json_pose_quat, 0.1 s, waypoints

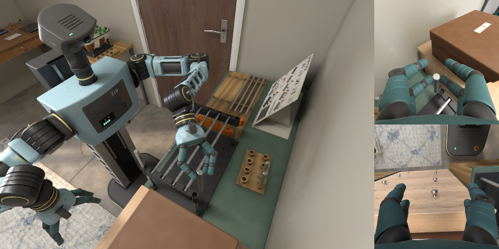R 302 -341 255, 0 0 -100, 0 100 0, 112, tips 19 -66 131, 19 66 131, -19 66 131, -19 -66 131. L 575 -70 356, 66 -56 -50, -65 -76 0, 30, tips 19 23 131, 19 -23 131, -19 -13 129, -19 13 129. Base. Camera 707 -274 835, -41 52 -75, 83 55 -7
{"right": {"position": [0.302, -0.341, 0.255], "rotation": [0.001, 0.000, -1.000, 0.000], "gripper": 0.112, "thumb": [0.019, -0.066, 0.131], "index": [0.019, 0.066, 0.131], "middle": [-0.019, 0.066, 0.131], "ring": [-0.019, -0.066, 0.131]}, "left": {"position": [0.575, -0.070, 0.356], "rotation": [0.174, 0.813, -0.296, 0.470], "gripper": 0.030, "thumb": [0.019, 0.023, 0.131], "index": [0.019, -0.023, 0.131], "middle": [-0.019, -0.013, 0.129], "ring": [-0.019, 0.013, 0.129]}, "base": [0.000, 0.000, 0.000]}

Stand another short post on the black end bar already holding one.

{"right": {"rotation": [0.000, 0.000, -1.000, 0.001]}, "left": {"position": [0.561, -0.086, 0.353], "rotation": [0.173, 0.814, -0.293, 0.472], "middle": [-0.019, 0.003, 0.121], "ring": [-0.019, -0.003, 0.121]}, "base": [0.001, -0.001, 0.001]}
